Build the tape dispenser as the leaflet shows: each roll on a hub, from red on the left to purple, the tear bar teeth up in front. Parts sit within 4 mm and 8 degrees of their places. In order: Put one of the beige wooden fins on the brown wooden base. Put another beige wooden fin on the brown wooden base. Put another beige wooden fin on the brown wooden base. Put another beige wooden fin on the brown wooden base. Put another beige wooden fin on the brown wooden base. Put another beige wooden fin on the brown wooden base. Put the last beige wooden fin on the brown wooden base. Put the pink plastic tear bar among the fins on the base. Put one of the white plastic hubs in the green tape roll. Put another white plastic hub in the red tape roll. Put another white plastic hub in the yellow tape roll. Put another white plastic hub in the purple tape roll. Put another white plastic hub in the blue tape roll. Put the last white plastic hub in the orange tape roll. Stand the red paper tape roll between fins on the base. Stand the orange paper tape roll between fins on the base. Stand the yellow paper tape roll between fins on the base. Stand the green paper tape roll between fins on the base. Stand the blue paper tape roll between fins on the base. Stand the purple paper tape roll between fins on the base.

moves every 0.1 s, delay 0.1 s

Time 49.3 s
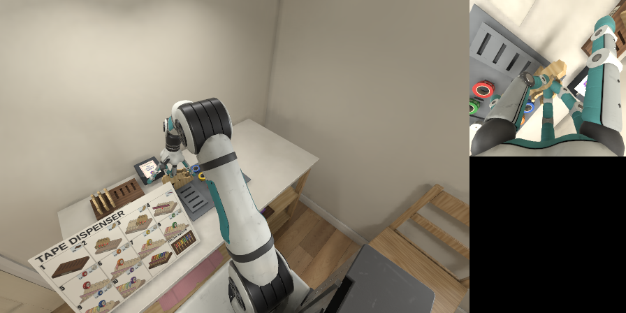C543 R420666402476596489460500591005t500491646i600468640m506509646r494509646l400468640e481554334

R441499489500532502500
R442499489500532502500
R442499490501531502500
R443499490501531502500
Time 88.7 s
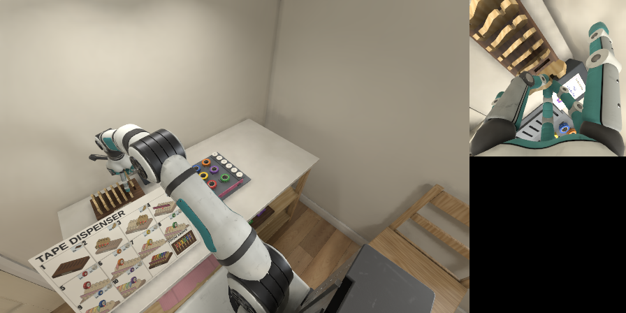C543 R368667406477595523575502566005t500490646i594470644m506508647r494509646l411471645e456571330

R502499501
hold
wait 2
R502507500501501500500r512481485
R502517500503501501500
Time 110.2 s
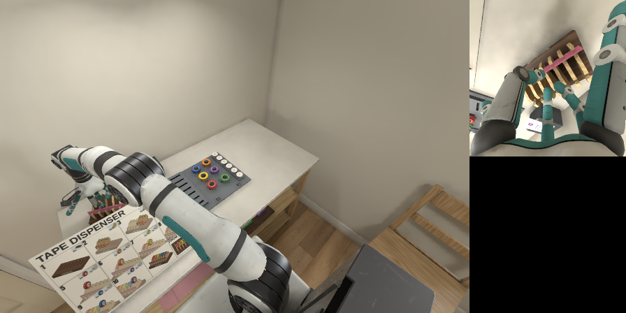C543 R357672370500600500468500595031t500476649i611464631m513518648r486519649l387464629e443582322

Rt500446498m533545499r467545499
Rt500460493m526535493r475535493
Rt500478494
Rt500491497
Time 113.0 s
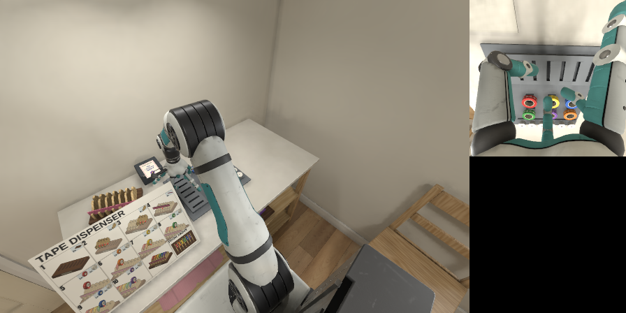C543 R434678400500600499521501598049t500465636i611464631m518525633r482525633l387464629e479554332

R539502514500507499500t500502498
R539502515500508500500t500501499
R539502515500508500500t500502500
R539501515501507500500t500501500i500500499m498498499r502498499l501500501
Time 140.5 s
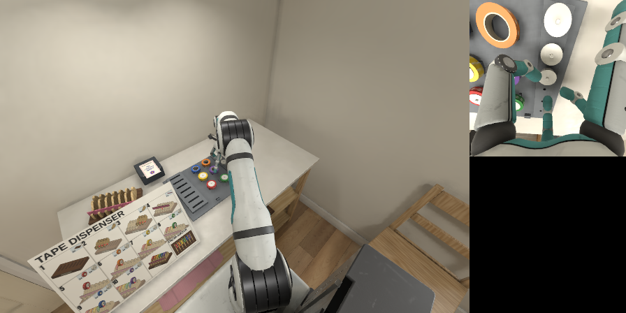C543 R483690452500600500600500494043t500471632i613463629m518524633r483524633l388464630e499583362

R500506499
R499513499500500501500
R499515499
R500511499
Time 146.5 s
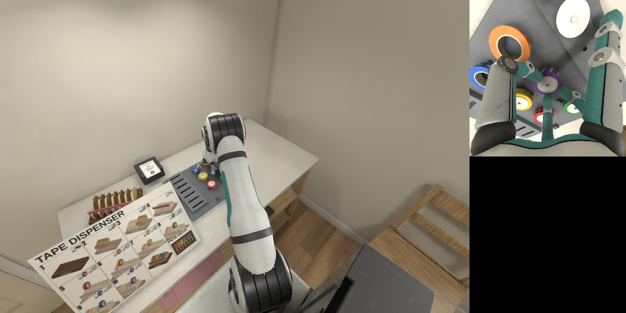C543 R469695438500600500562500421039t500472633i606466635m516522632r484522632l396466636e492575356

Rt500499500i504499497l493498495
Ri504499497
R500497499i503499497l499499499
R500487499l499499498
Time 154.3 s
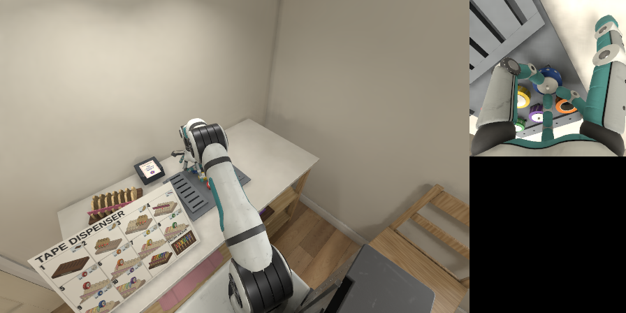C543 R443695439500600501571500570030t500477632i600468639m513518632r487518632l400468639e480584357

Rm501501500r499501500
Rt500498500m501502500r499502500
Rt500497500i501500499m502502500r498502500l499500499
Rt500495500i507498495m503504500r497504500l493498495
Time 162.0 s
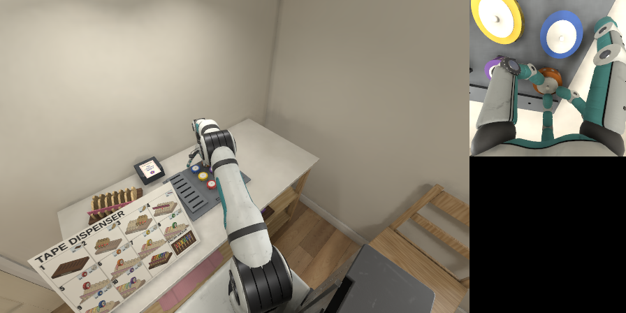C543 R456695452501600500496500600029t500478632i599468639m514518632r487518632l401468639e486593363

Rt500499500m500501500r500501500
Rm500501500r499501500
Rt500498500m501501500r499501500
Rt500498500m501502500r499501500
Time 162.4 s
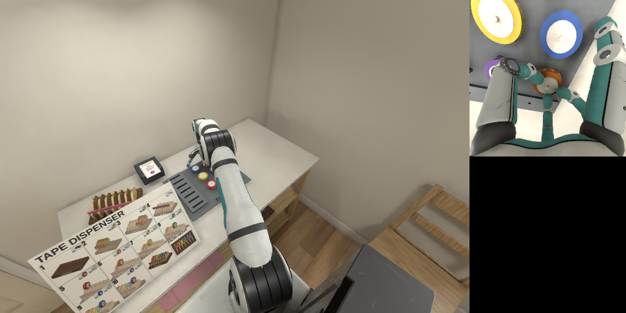C543 R456695452501600500496500600030t500477632i599468639m514519632r487519632l401468639e486593363

Rt500496500i505498497m503504500r497503500l495498497
Rt500495500i508497495m503504500r497505500l493498495
Ri510496493l492497495
Rt500498501i508497493l493498495
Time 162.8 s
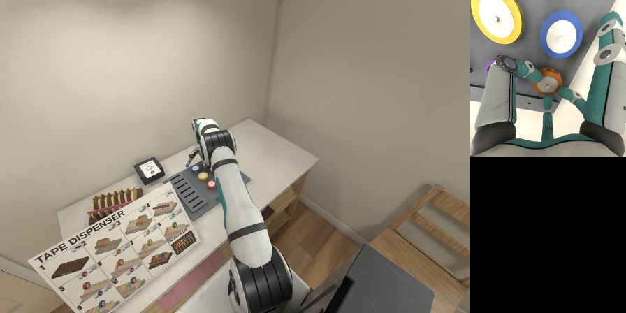C543 R456695452501600500496500600039t500472632i605466636m516522632r484522632l396466636e486593363

R500497499i506498495r499501501l494498496
R500485499m500501500l495498496
R500473499
R501469499
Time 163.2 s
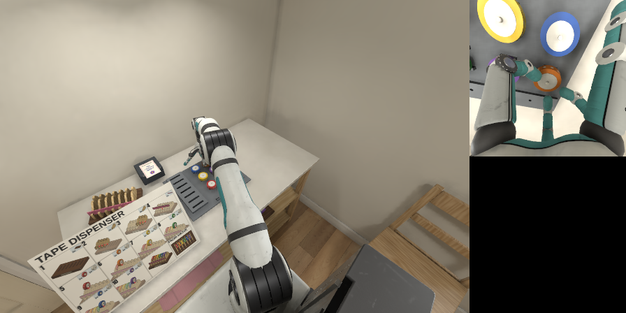C543 R456691452501600500496500600043t500471633i613463629m517523632r483524633l388463630e486592362

R501473499
R501484499
hold
R500499499
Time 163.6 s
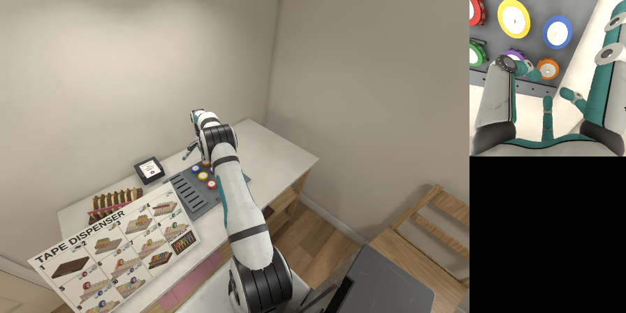C543 R456682452501600500496500600043t500471633i613463629m517524632r483524633l388463630e486587361

hold
Rt500490503i503499497m498497501r502497501l497499497
Rt500485507l501501501
Rt500485507r502497501l507503507
Rt500484505i503499497m500500502r504494496l507503507
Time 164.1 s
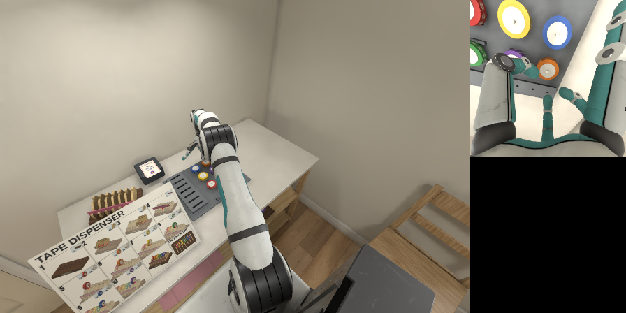C543 R456682452501600500496500600046t500463636i614463628m516522633r484522634l387463629e486587360

Rt500483504m501501502r504494496l508502506
Rt500483503i503499497m501501502r504494496l508502506
Rt500483501i503499497m501501502r504495495l508502506
Rt500482500m501502502r504495495l508503505
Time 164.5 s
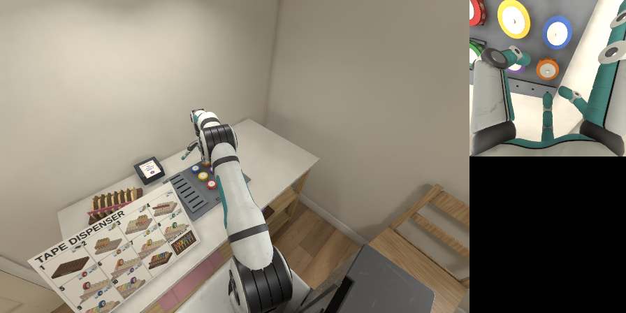C543 R456682452501600500496500600055t500442643i617462625m516522635r488516630l399467639e486587360

Rt500482499m501502502r504495495l508503505
Rt500483497i499500500m501502502r504495495l509503505
Rt500486496i499501501m501501502r503495495l509503505
Rt500490497i498501502m501501502r503496496l509503504
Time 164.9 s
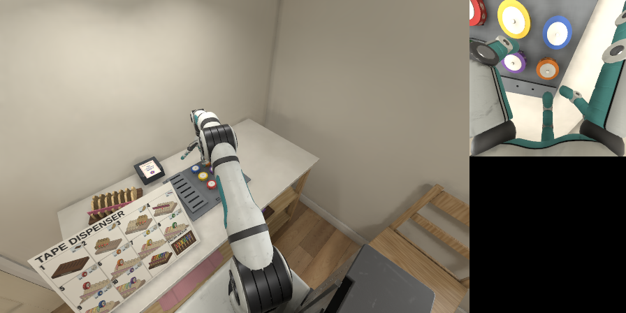C543 R456682452501600500496500600066t500420642i618461623m517524637r493510624l408470645e486587360

Rt500494498i498501502m501501502r503496497l509503504
Rt500495499m501502502r503496497l509503504
R501499497500502501500t500495499m501502502r503496497l509503503
R502499494500503501500t500494499i498501501m502502502r503496497
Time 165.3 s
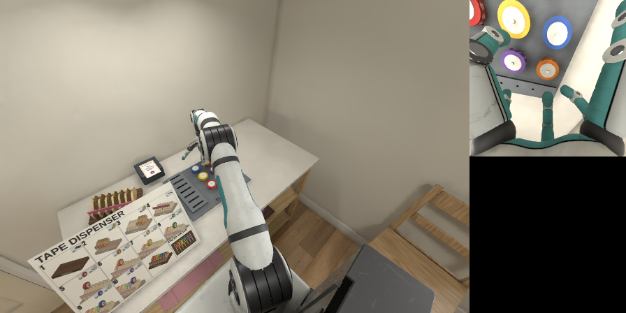C543 R456682452501600500496500600070t500409639i614463627m519526640r496505620l419474650e486587360

R503498490500504500500t500495499i498500501m502502502r503496497l503501501
R503498488500505500500t500495498i499500501m502502502r503496497l504501501
R503498486500506501500t500495498r503497497l504501501
R503498485500506501500t500494498m501502502r503497497l503501501
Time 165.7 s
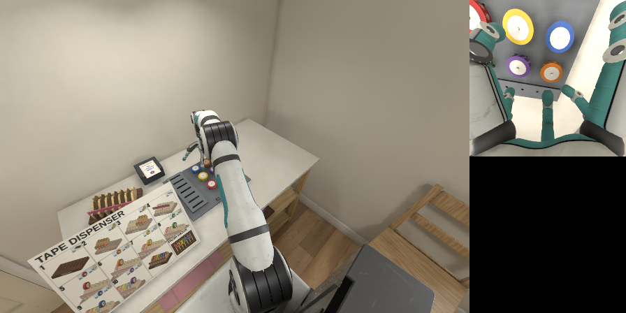C543 R457682449500600499502501600073t500402638i611464629m520528642r499501617l425476652e487582359

R504498482500507501500t500493498m501502502r502497497l502501500
R505498480499508501500t500493498m501502502r502496497l502501500
R505498479499509500500t500494497m502502501r502496496
R505498479499510500500t500495497m502502501r502497496l503501500
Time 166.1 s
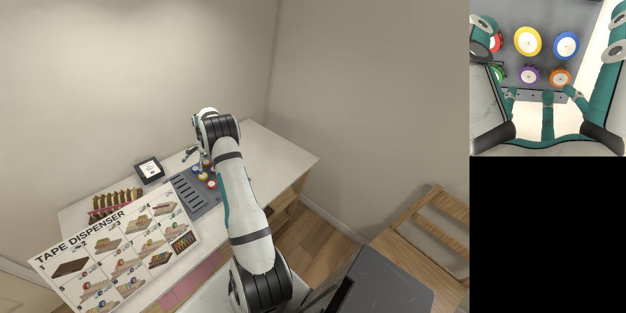C543 R458682441498600499513501599083t500394635i612463629m522531645r502497613l430477653e489574355

R505498479499509501500t500495497m502502501r502497496l504501500
R505497479499509501500t500494496r502497496l504501500
R505498478499509501500t500494496r502497496l504501500
R505498478500509501500t500495496r502497496l505501500
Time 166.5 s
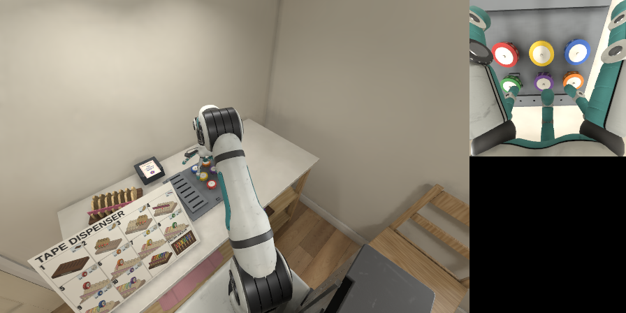C543 R460681433497600498527502596092t500387631i612463629m524533646r505493609l434479653e490567350

R506498479499509501500t500497498m500500501r502497497l505501500
R505498479499509501500r502497497l504502500
R505498479499509501500r502497496l504502500
R505498478499510500500r502497496l504502500
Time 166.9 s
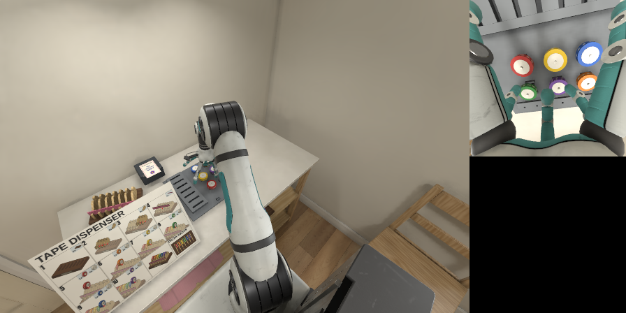C543 R462681424496600498540503592099t500382627i612463629m524533647r507490605l440480653e492560345

R505500479499510500500r502498496l504501500
R505502480499508501500r502498496
R505506482500507501500r502498496l503501499
R504509485500506501500r502498496
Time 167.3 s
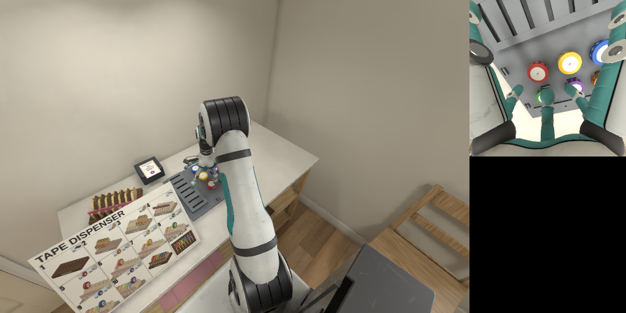C543 R464681415495600498552505585101t500381627i612463629m524533647r509487600l444482653e493555340

R502510490499504500500r502498496l502501499
R502510494499503500500r502498496l503501499
R501510496r501498496l504501499
R501509498l504501499
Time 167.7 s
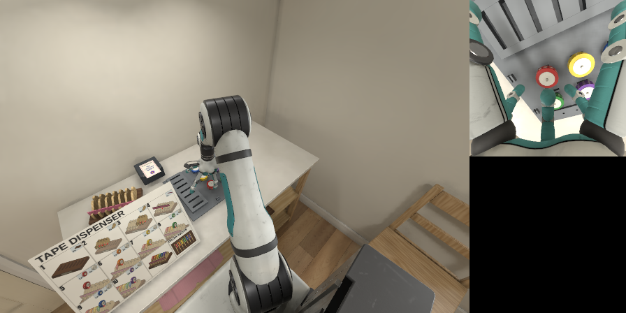C543 R465686410494600498558505581103t500382627i612463629m524533647r512485596l447483652e493555340

R501506499l504501499
R501503499l504501499
R501501499
Rl503501499
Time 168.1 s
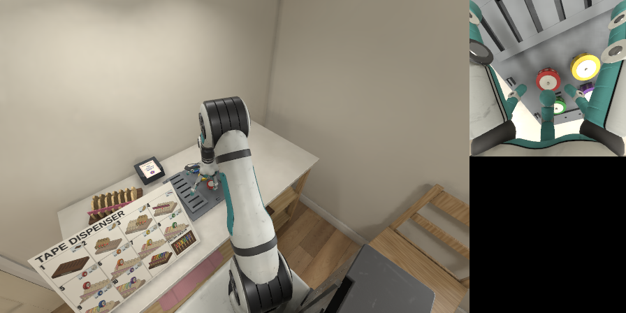C543 R465689410494600497558506581104t500382627i612463629m524533647r512483593l452484651e493556341

Rl503501499
Rl503501499
Rl503501499
Rl503501499
hold
Rl502501499
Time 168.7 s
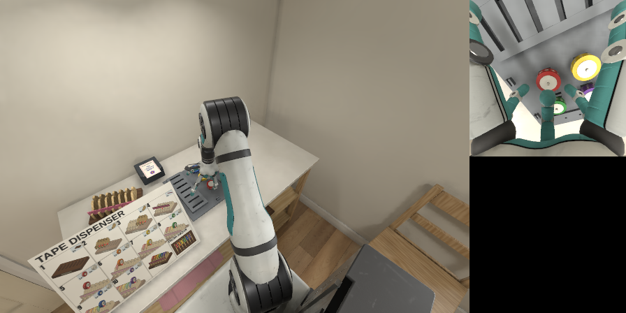C543 R465689410494600497558506581104t500381627i612463629m524533647r512483593l458486649e493556341

R500501499l502501499
R501507500l502501499
R501513501501500501500l502501499
R501514500l502501499
R501512499
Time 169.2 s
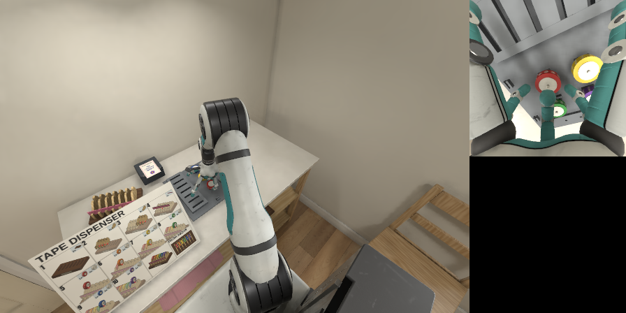C543 R465692410493600498558506581104t500381627i612463629m524533647r512483593l460487648e492558343

Rl501500499
R500501500
hold
hold
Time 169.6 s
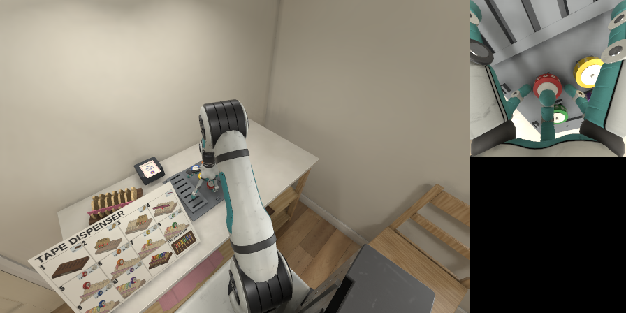C543 R465695410493600498558506581104t500381627i612463629m524533647r512483593l461488647e492559344

Rm497496500l504501501
Rm497497501
Rm497497501
Rm497496500l505502500
Rm497495499l505502500
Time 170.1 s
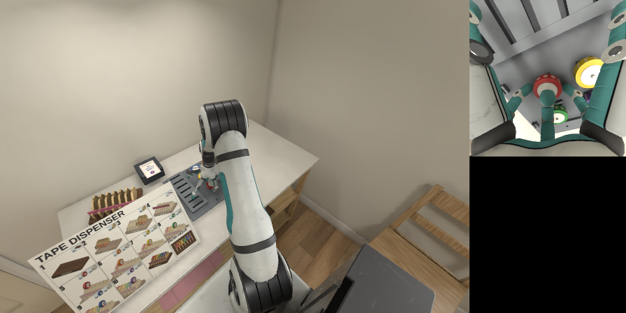C543 R465695410493600498558505581101t500381627i612463629m521530648r512483593l465489647e492559344

Rm496494499l506502499
Rm496495499l506502499
Rm496495499l507502498
Rm495494498l507503498
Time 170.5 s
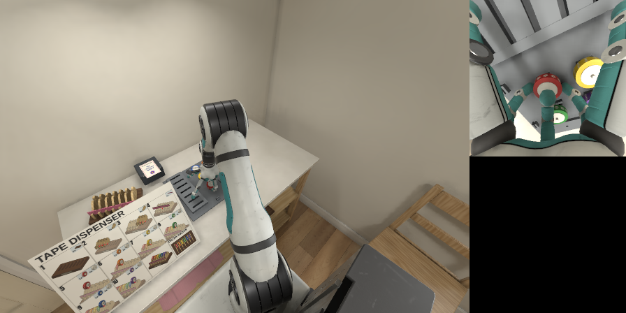C543 R465695410493600498558505581099t500381627i612463629m520526648r512483593l468489648e492559344

Rm494494497l507504498
Rm493494497l507506497
Rm492495497l507507497
R501497499l507508497
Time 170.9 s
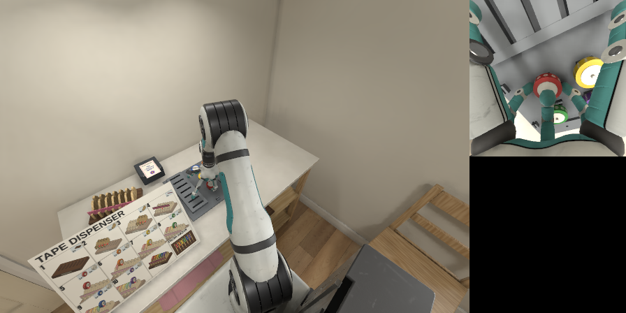C543 R465695410493600498558505581098t500381627i612463629m520526648r512483593l469489648e492559344

R501487499
R500473499
R496457499
R487449497
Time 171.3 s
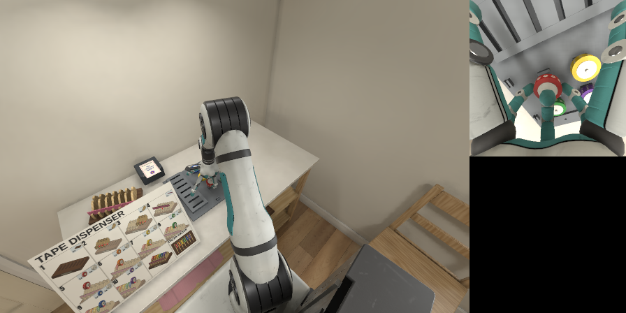C543 R465688410493600498558505581099t500381627i612463629m519527648r512483593l468491648e493556341

R467463493500500499500
R448484489
R438496488500500499500
R437498488
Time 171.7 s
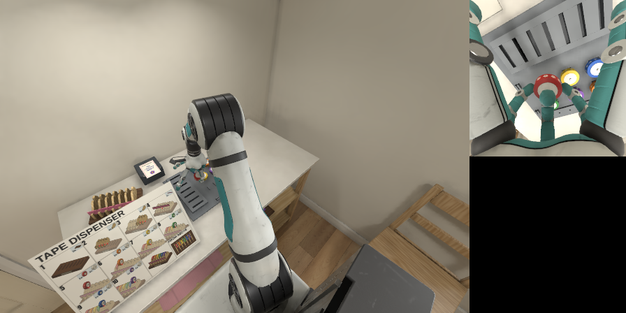C543 R448675407494600499558505581099t500381627i612463629m519527648r512483593l468491648e489552334

R437499487500500500500
R438499487500500500500
R438499488500500500500
R438499488500500500500
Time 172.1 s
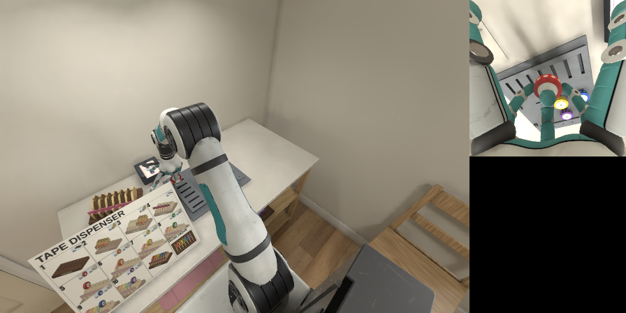C543 R421675402496600499558504581099t500381627i612463629m519527648r512483593l468491648e477557334

R437500487501500499500
R438499488
R439499488
R444500489
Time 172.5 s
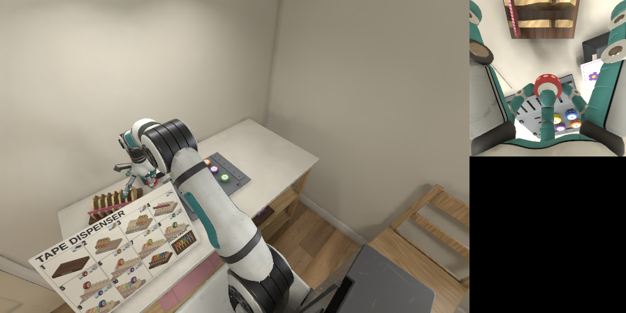C543 R393675397498600500558502581099t500381627i612463629m519527648r512483593l468491648e463567333

R459504492500500500500
R476507495
R491505498
R499501500
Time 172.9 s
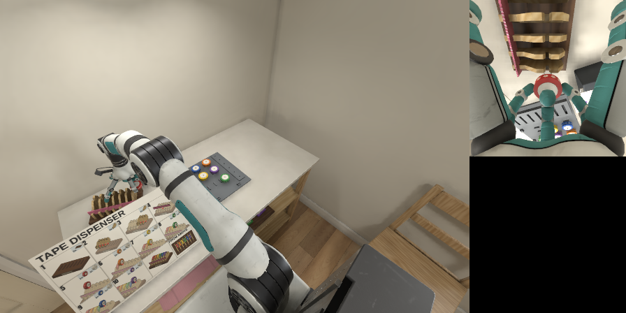C543 R377677394498600499558502581099t500381627i612463629m519527648r512483593l468491648e453578333

hold
hold
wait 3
R502498501
R503498501
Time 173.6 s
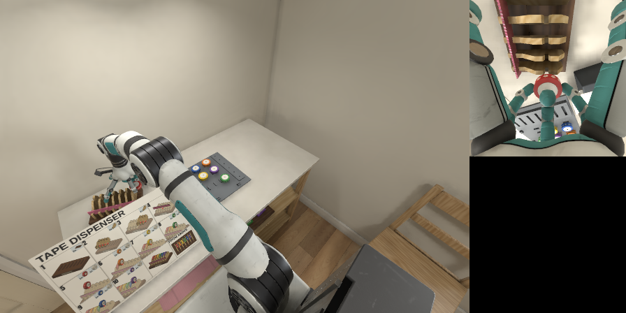C543 R377678394498600500558502581099t500381627i612463629m519527648r512483593l468491648e452579333

hold
hold
hold
R501505498
R501511497
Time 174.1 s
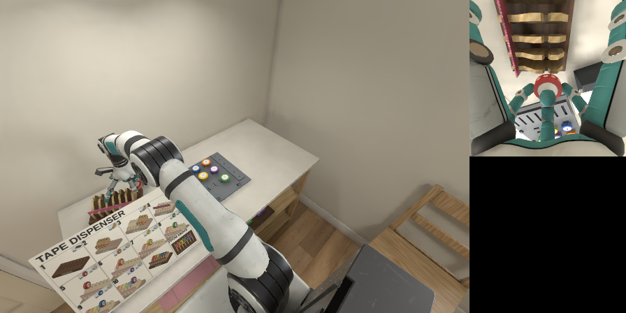C543 R378677394498600500558502581099t500381627i612463629m519527648r512483593l468491648e453579333

R502512498
R502509500
R502508500
R500508499
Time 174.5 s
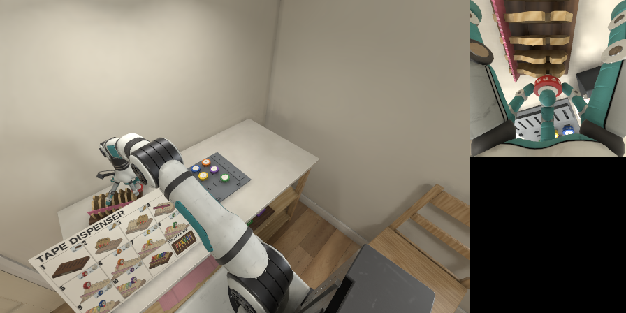C543 R378682394498600500558502581099t500381627i612463629m519527648r512483593l468492648e452580334

R498507499
R497505498
R499503499
R501499499
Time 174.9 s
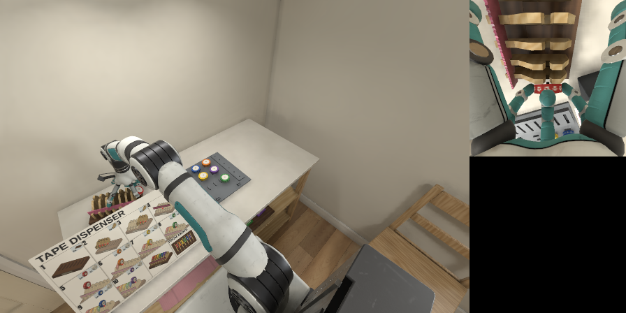C543 R377686393498600499558502581099t500381627i612463629m519527648r512483593l468492648e451582334

R504489501
R505477501499500502500
R503466501496500506500
R497462499493501510500
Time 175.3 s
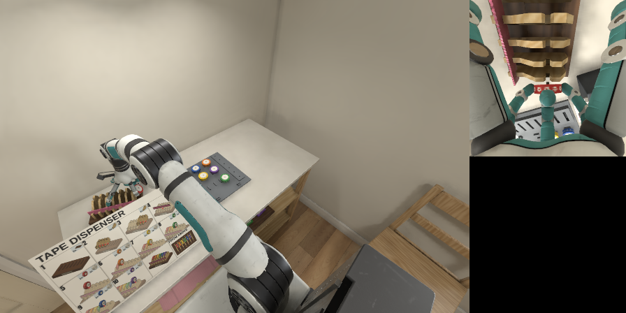C543 R377682393497600499558503581099t500381627i612463629m519527648r512483593l468492648e452580333

R481474494492502511500
R465490488492502511500
R458500485493501510500
R457500486494501509500
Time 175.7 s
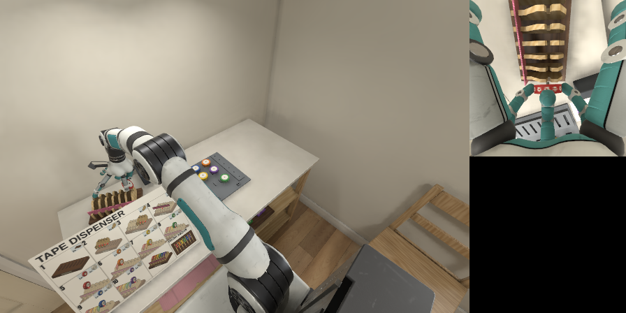C543 R368671391481598489558520579099t500381627i612463629m519527648r512483593l468492648e453578334

R458500486494501509500
R459500486494501510500
R459500486494502510500
R462500487494502509500
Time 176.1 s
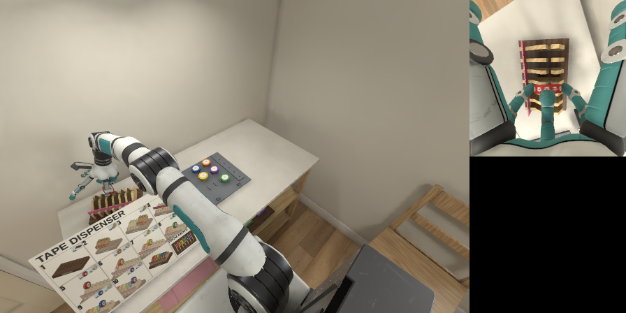C543 R349671384469593481556535575099t500381627i612463629m519527648r512483593l468492648e447590335

R473503490496501507500
R484504494498500505500
R493502497
hold
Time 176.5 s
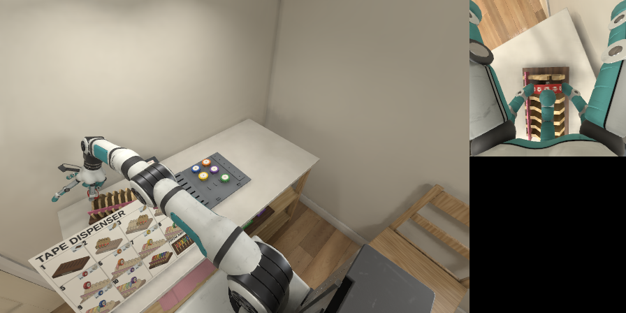C543 R336673380460588475553544572099t500381627i612463629m519527648r512483593l468492648e443604335

hold
hold
hold
R502499500
hold
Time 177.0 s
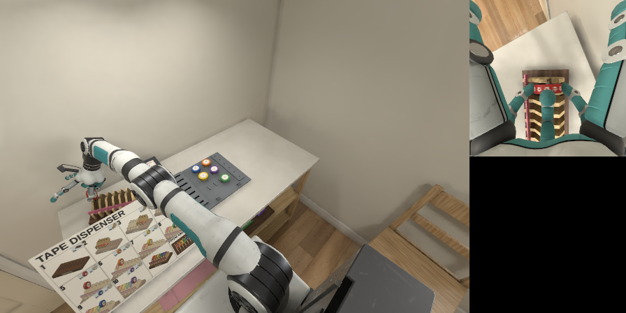C543 R335673380459588475553545572099t500381627i612463629m519527648r512483593l468492648e443605335

hold
hold
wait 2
R503498499
hold
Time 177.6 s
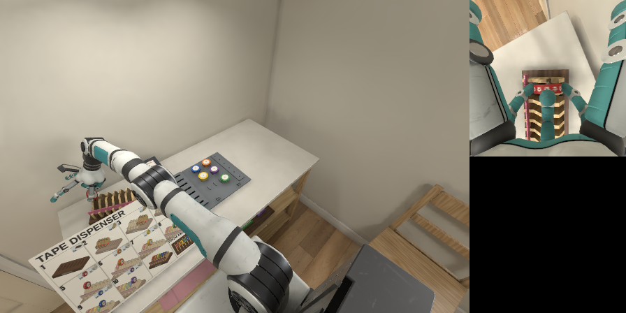C543 R335673380459588475553545572099t500381627i612463629m519527648r512483593l468492648e443606335

R502498499
hold
hold
R503500500500502500500
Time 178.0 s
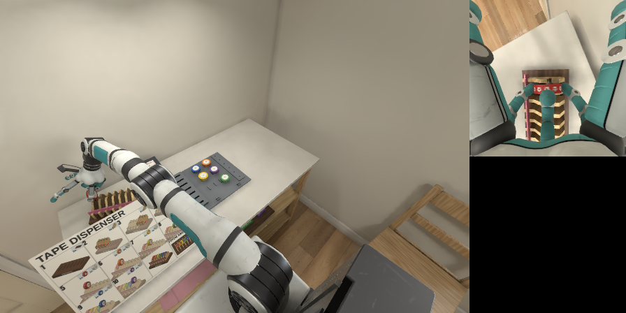C543 R335673380459588475553545572099t500381627i612463629m519527648r512483593l468492648e443605335

R503502500500504500500
R503503500
R502504500
R501503500
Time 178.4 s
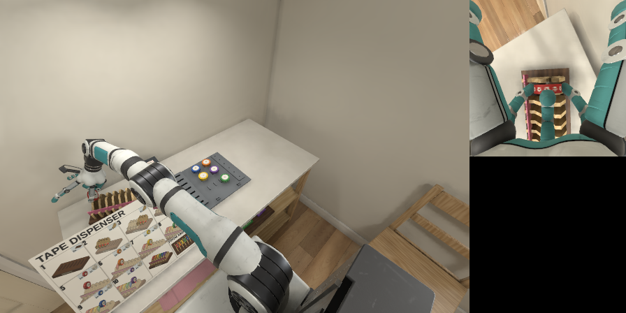C543 R336675380458588477555545570099t500381627i612463629m519527648r512483593l468492648e443602335

R500502499500500501500
R501502499498500504500
R504504500497501507500
R506506501497500509500
